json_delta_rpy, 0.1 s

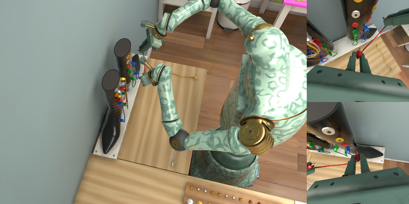R 597 -186 274, 55 20 -81, 34 -94 0, 14. L 543 -32 267, 43 -37 -82, -65 -76 0, 12. Base. Camera 348 730 1459, 9 -47 -88, -97 -22 2

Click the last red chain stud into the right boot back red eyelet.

{"right": {"grip": 0.00}, "left": {"grip": 0.00}}
